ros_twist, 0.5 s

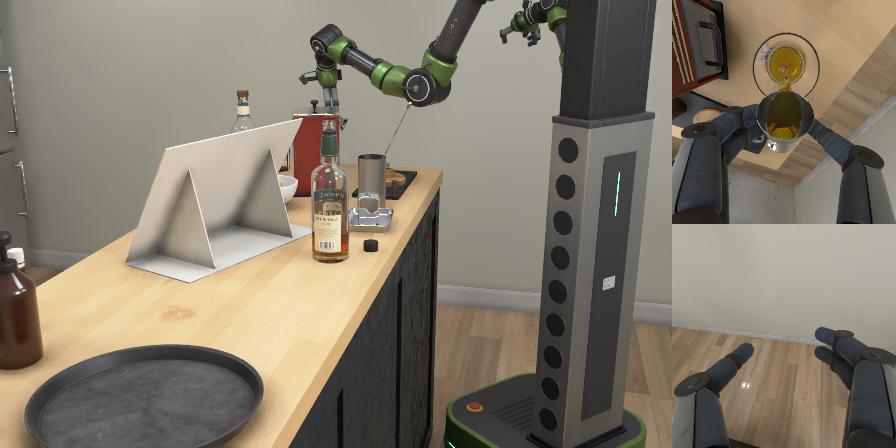R 570 -393 1287, 70 -47 -54, -57 -82 -1, 67, tips 0 -43 145, 12 42 146, -12 42 146. L 602 345 1100, -3 -7 -100, 90 -44 0, 44, tips 0 31 145, 12 -31 146, -12 -28 146. Base. Camera -1418 1664 1491, 80 -53 -29, -55 -83 -1

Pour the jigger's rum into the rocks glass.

right_twist: {linear: {x: 0.000, y: 0.001, z: 0.000}, angular: {x: 0.00, y: 0.00, z: 0.00}}
right_gripper: {position: 0.068}
right_thumb: {thumb_x: 0.000, thumb_y: 0.000, thumb_z: 0.000}
right_index: {index_x: 0.000, index_y: 0.000, index_z: 0.000}
right_middle: {middle_x: 0.000, middle_y: 0.000, middle_z: 0.000}
left_twist: {linear: {x: 0.006, y: 0.012, z: -0.021}, angular: {x: -0.48, y: 0.23, z: 0.00}}
left_gripper: {position: 0.029}
left_thumb: {thumb_x: 0.000, thumb_y: 0.000, thumb_z: 0.000}
left_index: {index_x: 0.000, index_y: 0.000, index_z: 0.000}
left_middle: {middle_x: 0.000, middle_y: 0.000, middle_z: 0.000}
cmd_vel: {linear: {x: 0.000, y: 0.000}, angular: {z: 0.000}}
